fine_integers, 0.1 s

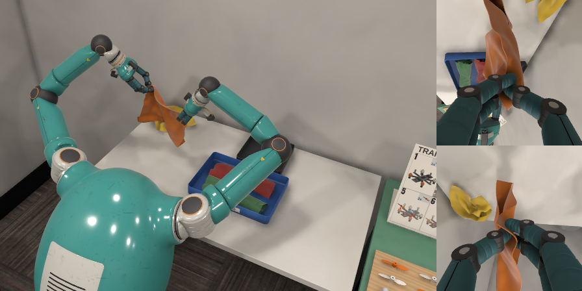R 492 20 237, 19 52 -83, -98 8 -18, 0, tips 0 -4 146, 12 3 146, -12 4 147. L 501 171 317, 35 -55 -76, 94 17 31, 0, tips 0 1 144, 12 1 145, -12 -3 147. Base. Camera -632 -590 1163, 71 29 -64, 42 -91 5
49165,2014,23695,-18069,18601,3342,0,0,-432,14606,1152,267,14635,-1152,437,14748,50080,17150,31655,16619,17986,-2265,0,0,76,14366,1151,149,14542,-1151,-274,14687,0,0,0

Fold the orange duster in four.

49055,1934,24554,-18468,19019,2197,0,0,2315,12841,1152,-1771,13500,-1151,-1832,13443,49483,17985,30637,16812,18166,-2139,0,0,-2147,12886,1151,1879,13554,-1151,1782,13481,-4,6,0
